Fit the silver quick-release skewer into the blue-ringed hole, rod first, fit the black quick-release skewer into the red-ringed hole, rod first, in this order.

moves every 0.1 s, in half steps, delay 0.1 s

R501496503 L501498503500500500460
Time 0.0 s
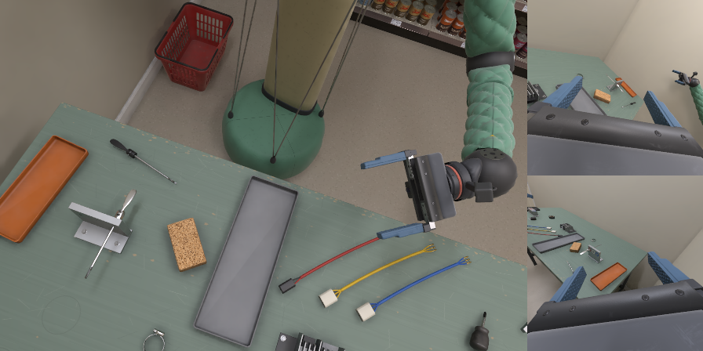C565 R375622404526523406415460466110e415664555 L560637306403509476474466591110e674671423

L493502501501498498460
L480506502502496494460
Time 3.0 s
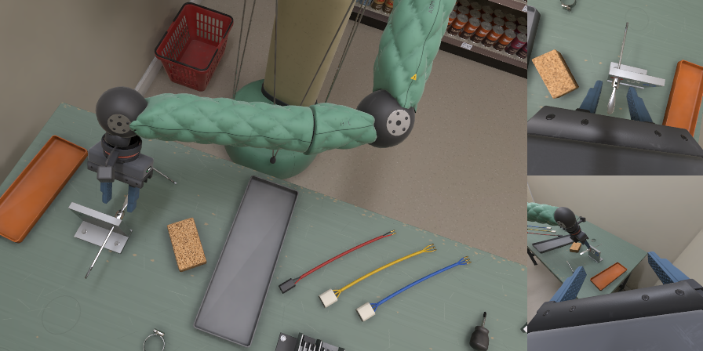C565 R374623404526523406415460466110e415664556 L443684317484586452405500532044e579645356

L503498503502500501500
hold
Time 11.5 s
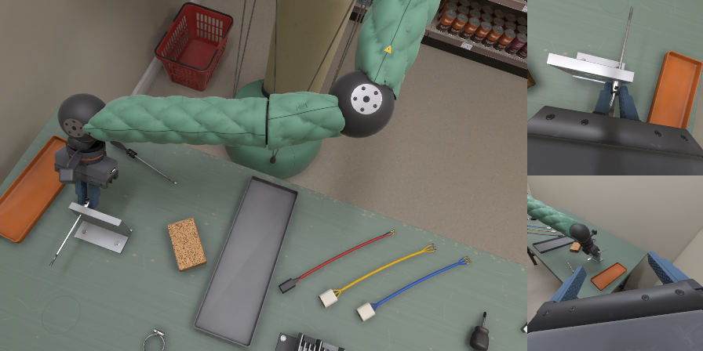C565 R375622404526523406415460466110e415664556 L424696320484587453405500532016e558624348

hold
hold
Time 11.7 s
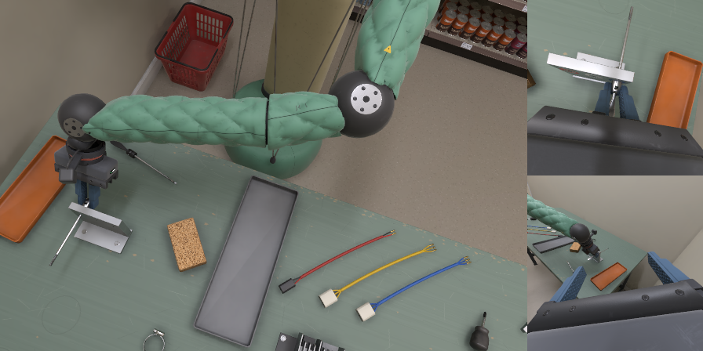C565 R375622404526523406415460466110e415664556 L424696320484586452405500532020e558624348

hold
hold
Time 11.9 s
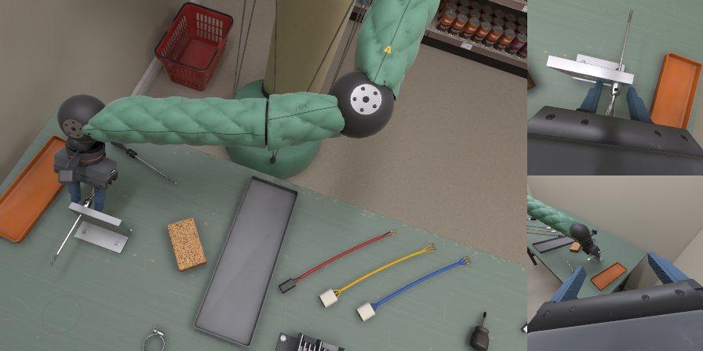C565 R374623404526523406415460466110e415664556 L424696319484586452405500532044e558624348

hold
L506488507
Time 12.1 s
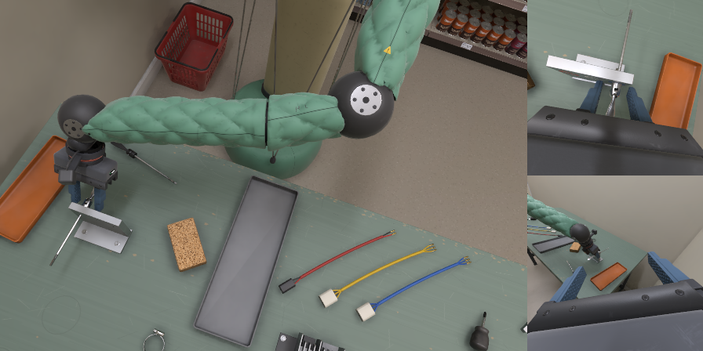C565 R374623404526523406415460466110e415664556 L424696320484586452405500532044e558624348

L507476514
L509462525500494500500e491484496
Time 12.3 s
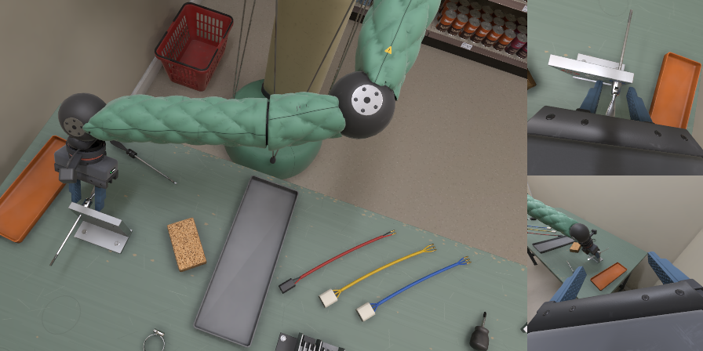C565 R375622404526523406415460466110e415664556 L424694320484586452405500532044e558624348

L514448540500486500500e488486497
L517452548500478500500
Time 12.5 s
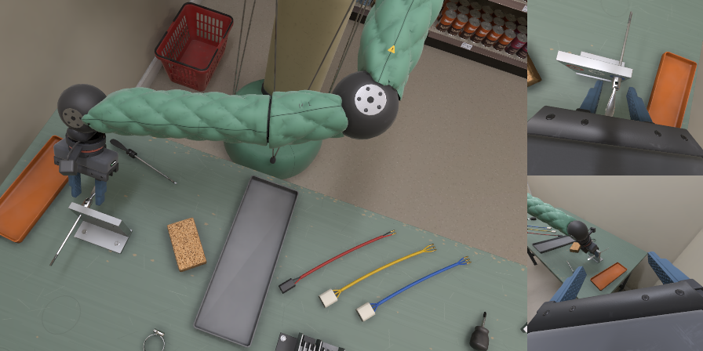C565 R375622404526523406415460466110e415664556 L425690323485586451404500530044e559623347

L519472549502470501500
L514492545502464501500
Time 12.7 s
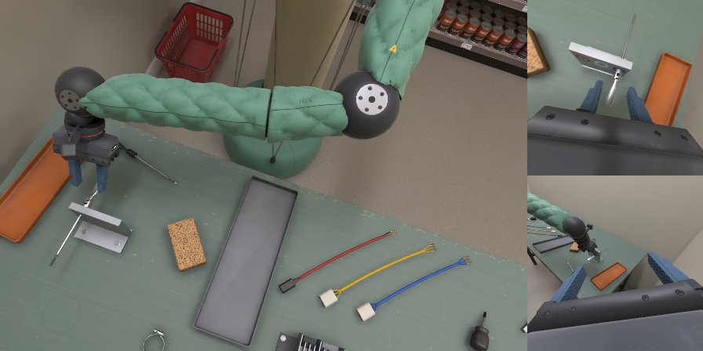C565 R375622404526523406415460466110e415664556 L427686328489586450402500521044e559622346

L514502540502462501500e460514525
L513506538502462501500e458498518
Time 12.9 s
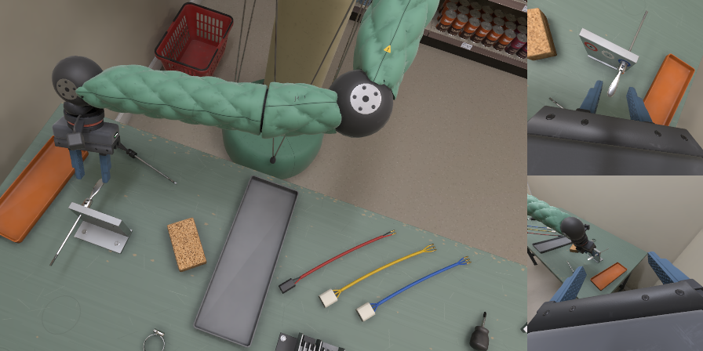C565 R375622404526523406415460466110e415664556 L428686333495587450400499508044e557624348

L515506536502462501500e457484511
L515504538503464499500e455480510
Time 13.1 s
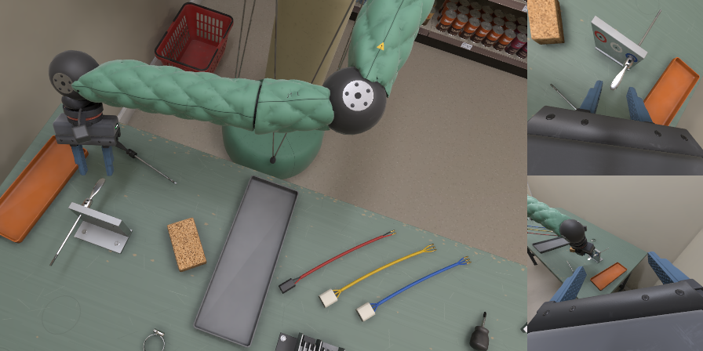C565 R374622404526523406415460466110e415664556 L429687337502587450400498494044e555624349

L515502538503464499500e455480510
L512504539502464501500e456484512
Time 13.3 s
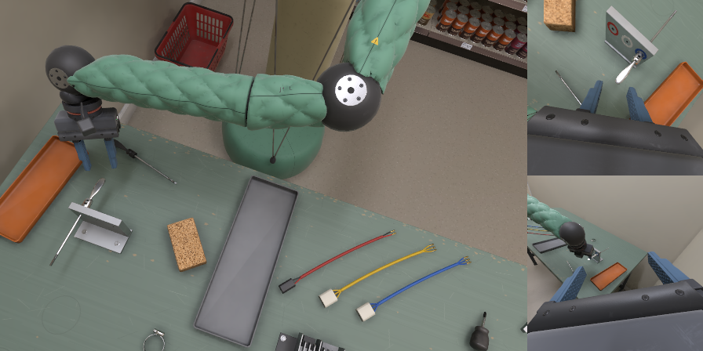C565 R374622404526523406415460466110e416664556 L430687340508587452402499481044e551622350

L512506539500462500500e460486514
L513504538500462500500e458484513
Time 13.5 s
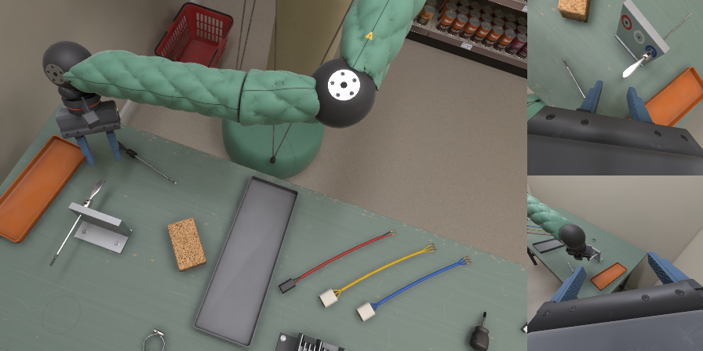C565 R375622404526523406415460466110e416664556 L431688345514587453405499468044e548620350

L513504538502464501500e464494515
L514504540502462501500e469512524
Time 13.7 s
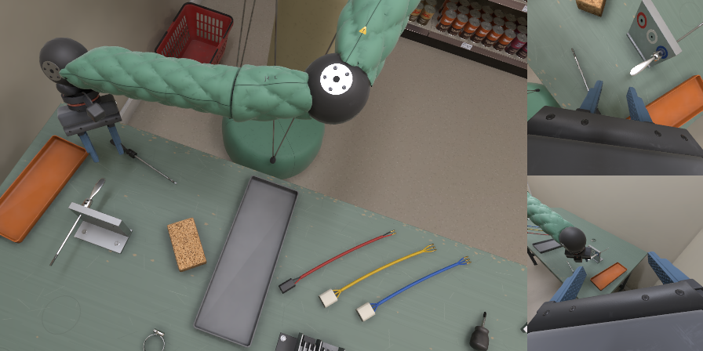C565 R374623404526523406415460466110e415664556 L432689348521587456411498455044e545618351

L515506538502464501500
L513508542502464501500
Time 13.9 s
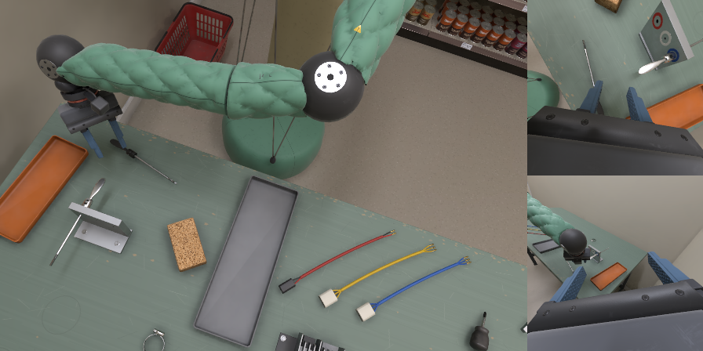C565 R374622404526523406415460466110e415664556 L434690352526588460418499443044e543619352

L511508537502464501500
L510518534502464501500
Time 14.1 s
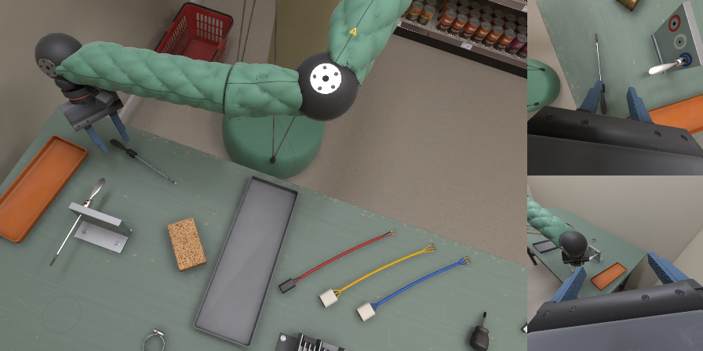C565 R375622404526523406415460466110e415664556 L435691357531588464425498433044e542622355

L509528525502464501500
L508534518502470501500
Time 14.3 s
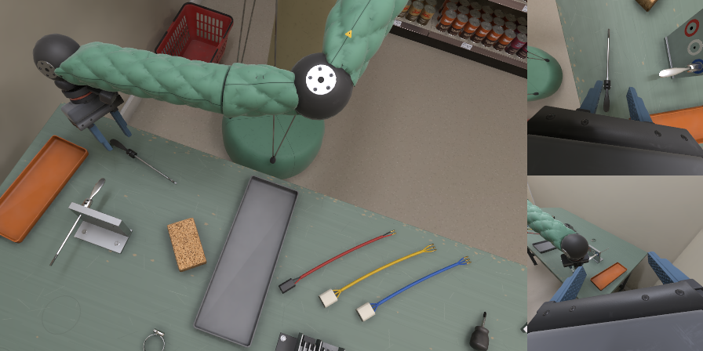C565 R375622404526523406415460466110e415664556 L435694360535588469435499424044e541625357

L506528507500480500500
L506518502500488500500
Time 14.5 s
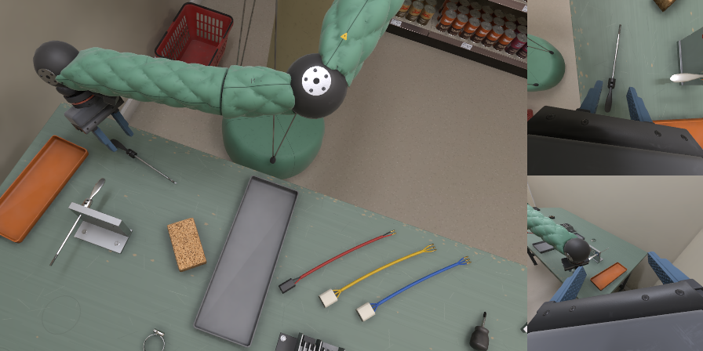C565 R374623404526523406415460466110e415664556 L436697361538589473443499418044e540629360

L504506502
hold
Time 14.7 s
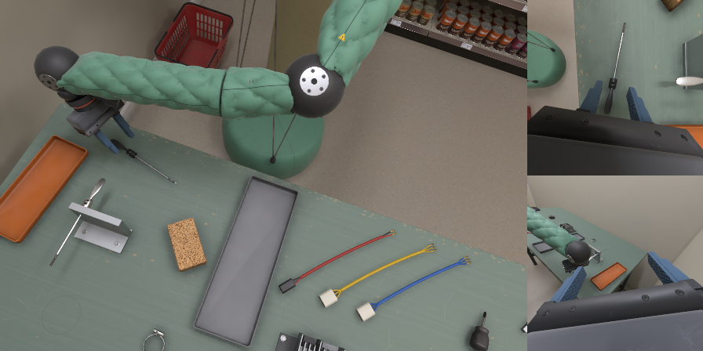C565 R374622404526523406415460466110e415664556 L436699361539589475446500416044e540631362

hold
hold
L506510500
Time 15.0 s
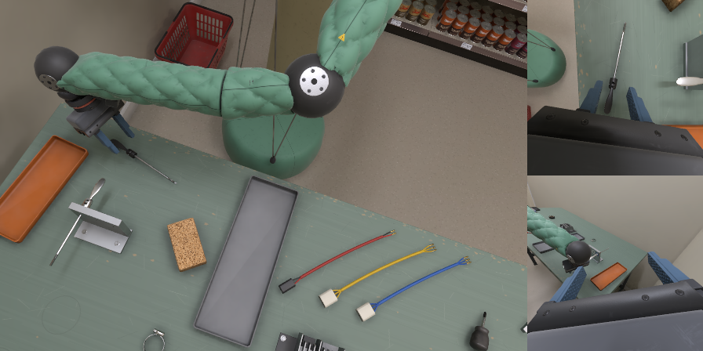C565 R375622404526523406415460466110e415664556 L436699361539589475446499416044e540631362

L509526499
L512540498
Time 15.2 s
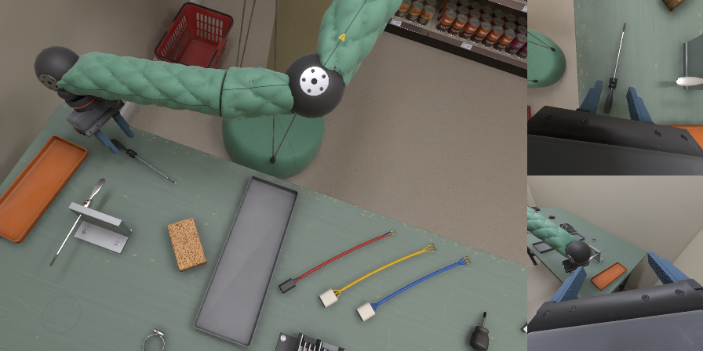C565 R375622404526523406415460466110e415664556 L436700361539589474446499416044e540631362

L512542496
L512532498
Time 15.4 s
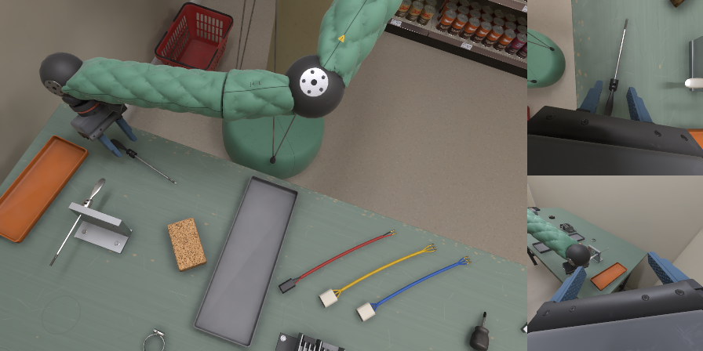C565 R374622404526523406415460466110e415664556 L437706361539589474446500416044e540633363

L507520499
L504506500
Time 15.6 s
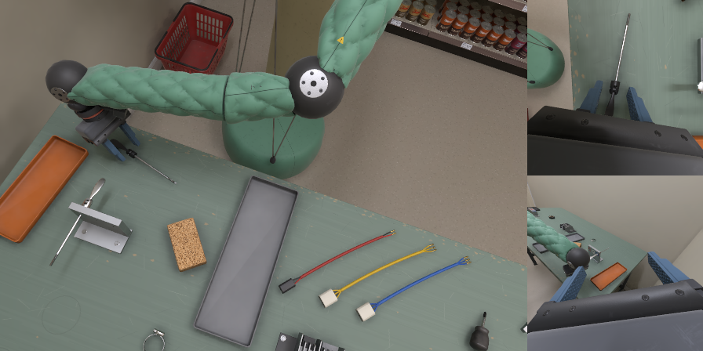C565 R374622404526523406415460466110e415664556 L438709360539589474446500416044e541634363

hold
L502496501502500501460
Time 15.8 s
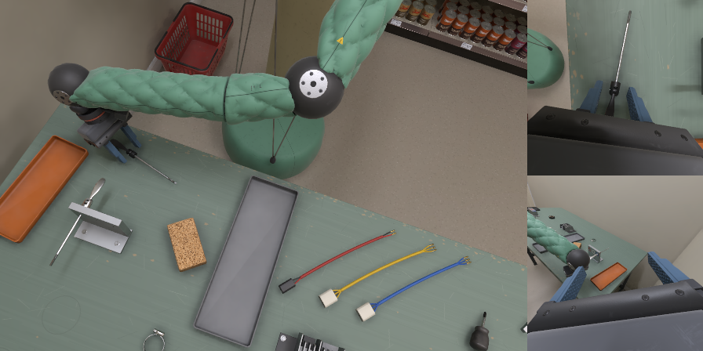C565 R375622404526523406415460466110e415664556 L438710360539589474446500416044e541634364

L502496501502500501460
L502498501500500500462
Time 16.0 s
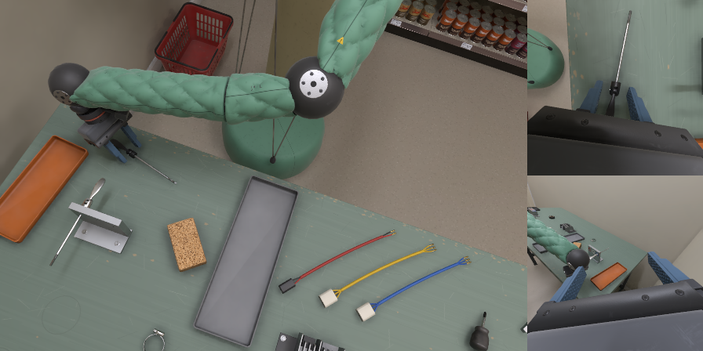C565 R375622404526523406415460466110e415664556 L438710360539589475446500416038e541634364

hold
hold
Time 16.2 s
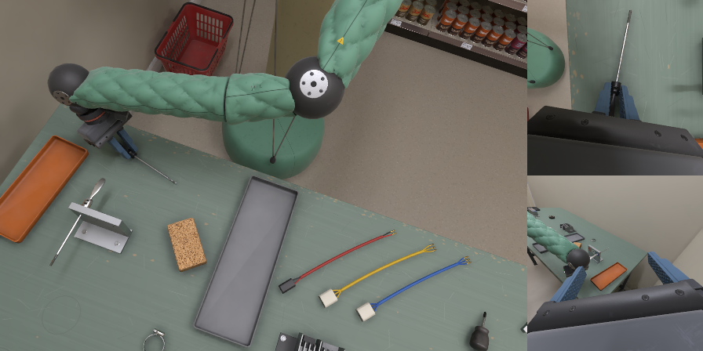C565 R375622404526523406415460466110e415664556 L438710360539589475446500416016e541634364

hold
L504480502499502502500
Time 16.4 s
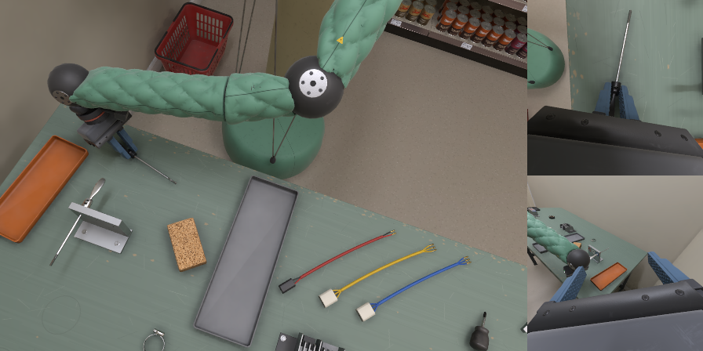C565 R375622404526523406415460466110e415664556 L438710360539589475446500416016e541634364

L506462500499504502500
L512454496500516500500
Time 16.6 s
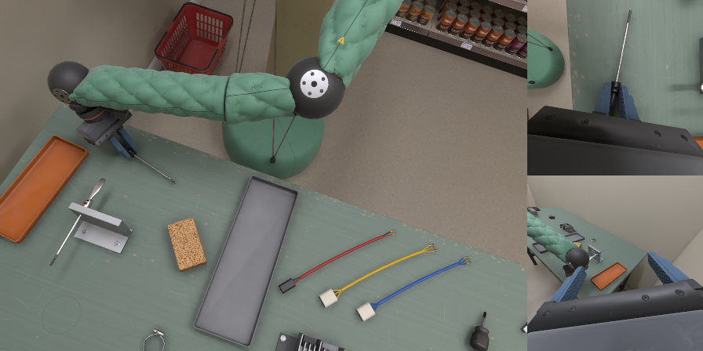C565 R374623404526523406415460466110e415664556 L438708360538589474445499416016e541634363

L519458495501530498500
L524466495498538499500
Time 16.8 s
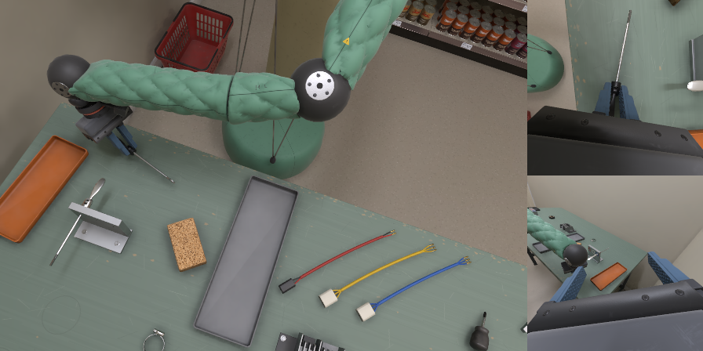C565 R374622404526523406415460466110e415664556 L439704360536589472439499421016e543632361

L525474493498538499500
L524484495498538499500
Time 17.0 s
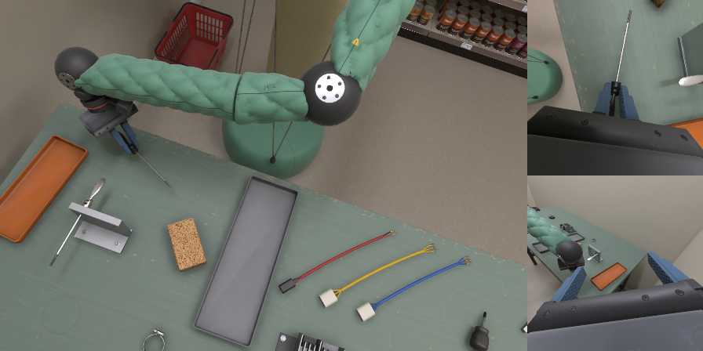C565 R375622404526523406415460466110e415664556 L442700359531588465426499433016e548628355

L522488494498538499500
L522490494500538500500
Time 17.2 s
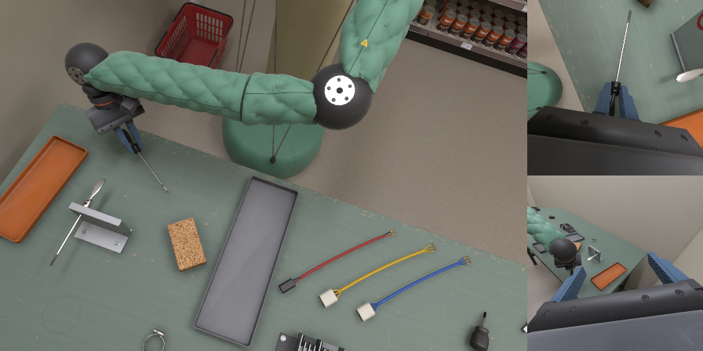C565 R375622404526523406415460466110e415664556 L444699358527588461419499441016e550627353

L522490494500538500500
L522488494498540499500
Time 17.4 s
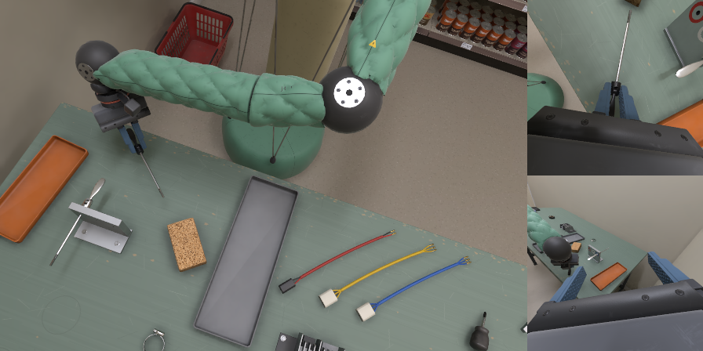C565 R374622404526523406415460466110e415664556 L446698358522588458412499452016e553625350

L523490496498540499500
L523490496498540499500
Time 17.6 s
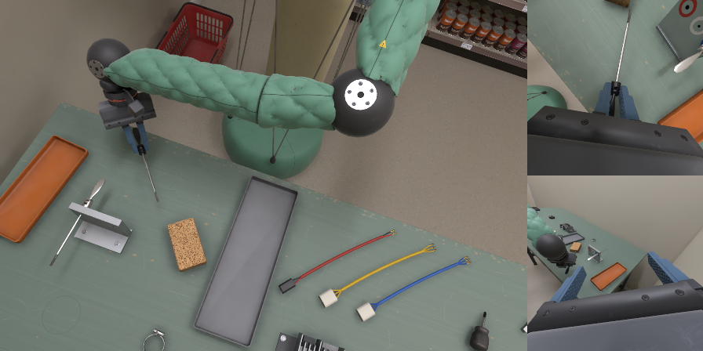C565 R375622404526523406415460466110e415664556 L448698357515588454406499466016e557622347

L521490496500538500500
L521490496500538500500
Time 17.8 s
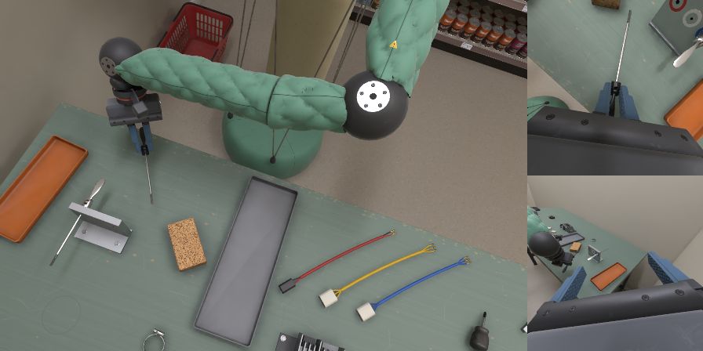C565 R375622404526523406415460466110e415664556 L450697356509587452402499480016e561619344

L521490496500538500500
L522490494498538499500
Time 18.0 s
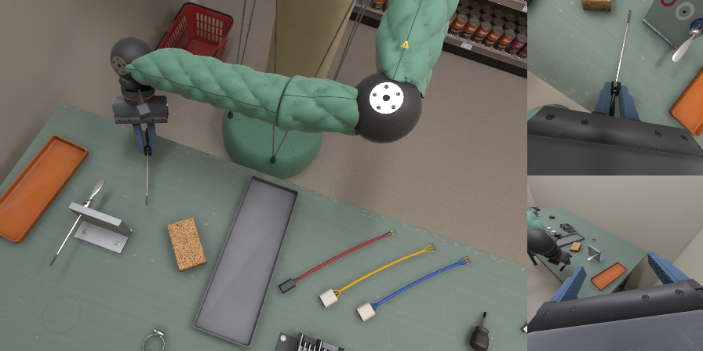C565 R375622404526523406415460466110e415664556 L452696356502587451400499494016e565617342

L518490492498540499500
L514490486500538500500e528468479
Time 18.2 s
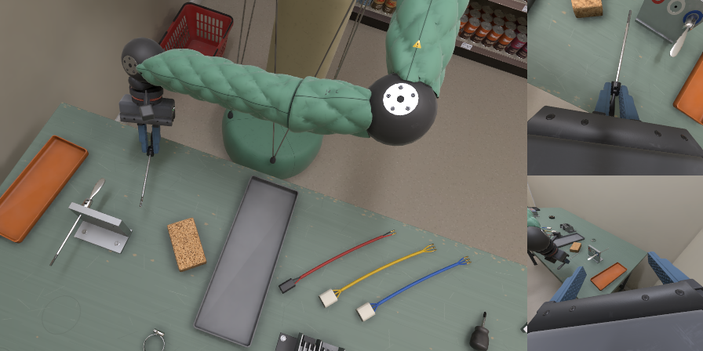C565 R375622404526523406415460466110e415664556 L454695355496587451400499508016e569614339

L509490478500536500500
L503494476500526500500
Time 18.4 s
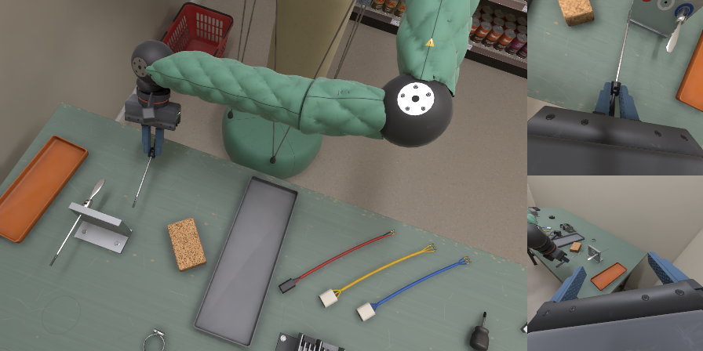C565 R375622404526523406415460466110e415664556 L455695353489587452402499521016e573610337

L498494473497518501500
L497496481
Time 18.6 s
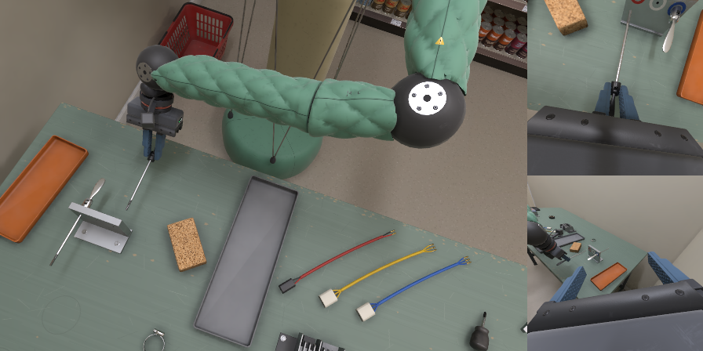C565 R375622404526523406415460466110e415664556 L455694350484587453405500531016e576607335

L497498490500504500500
L500498496
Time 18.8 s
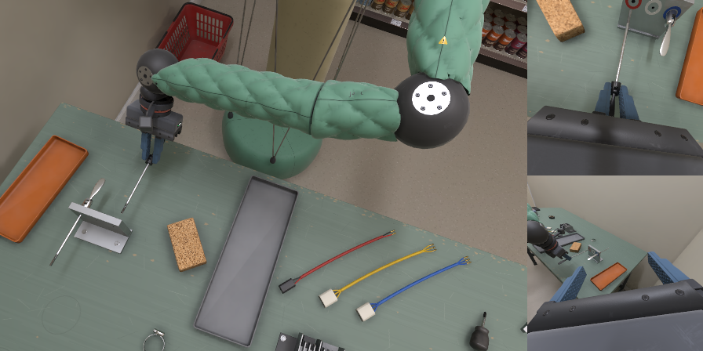C565 R374622404526523406415460466110e415664556 L454694349483586453405500532016e577607335

L502496496
L503496499
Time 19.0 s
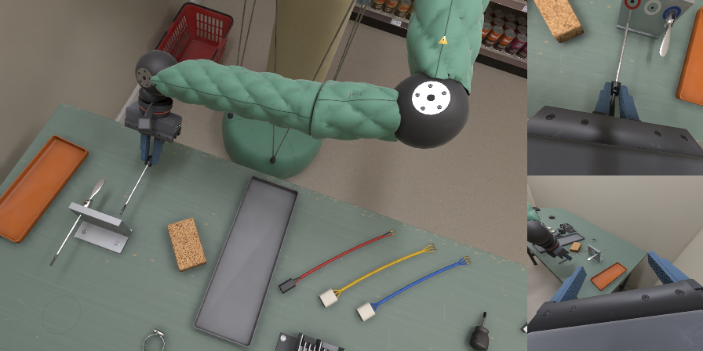C565 R374622404526523406415460466110e415664556 L454695348483587453406500533016e577607335

hold
hold
L500496496
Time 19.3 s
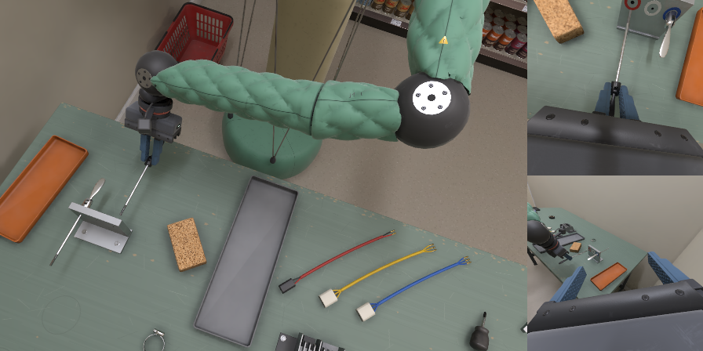C565 R375622404526523406415460466110e415664556 L454694348483587453406500533016e577607335

L497494490
L496494488
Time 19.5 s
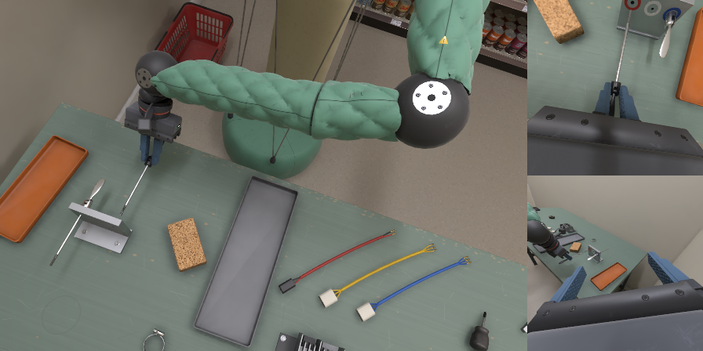C565 R375622404526523406415460466110e415664556 L454694348483587453406500533016e577607335

L498494488
L499496491
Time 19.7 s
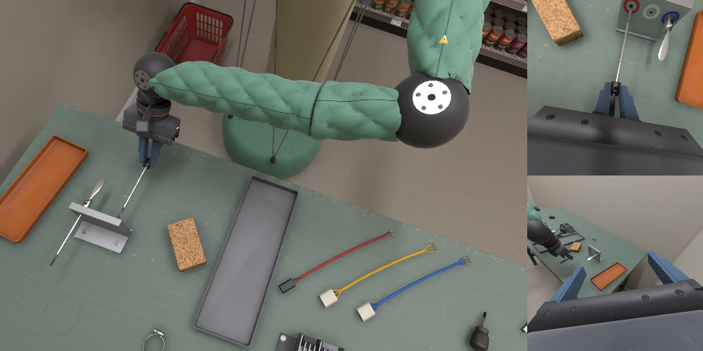C565 R374622404526523406415460466110e415664556 L453694346483587453406500533016e576606335

L501496492
L500496494
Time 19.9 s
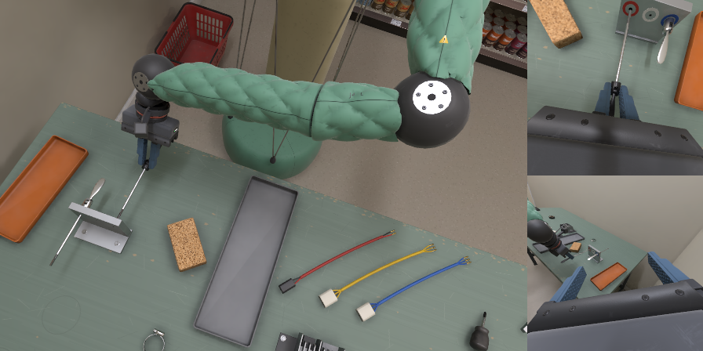C565 R375622404526523406415460466110e415664556 L453694345483587453406500533016e576606334

L500496494
L501496498
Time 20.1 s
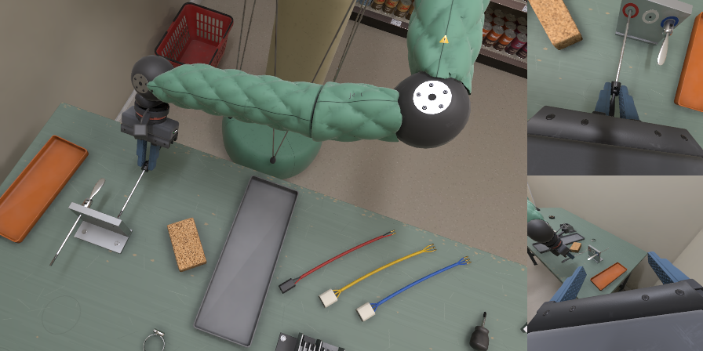C565 R375622404526523406415460466110e415664556 L452694344483587453406500533016e576606334

hold
hold
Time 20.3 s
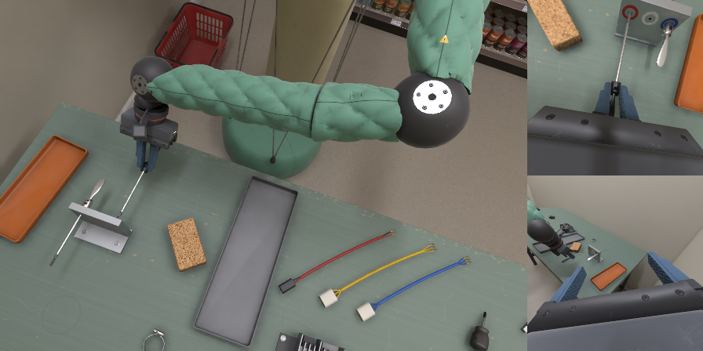C565 R375622404526523406415460466110e415664556 L452694344483587453406500533016e576606334

L499496491
L494496478e487494501
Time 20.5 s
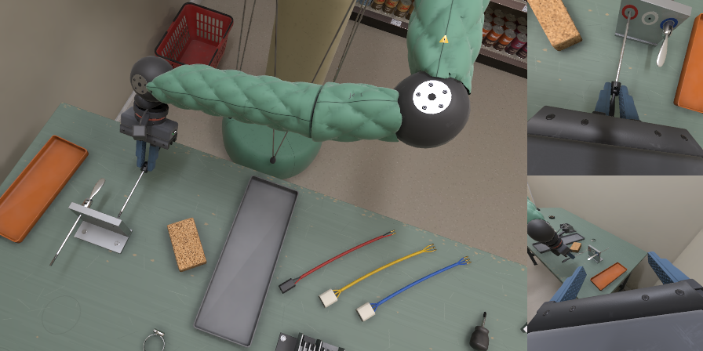C565 R374622404526523406415460466110e415664556 L452694344483587453406500533016e576606334

L489496459e482492501
L482496443e484494502
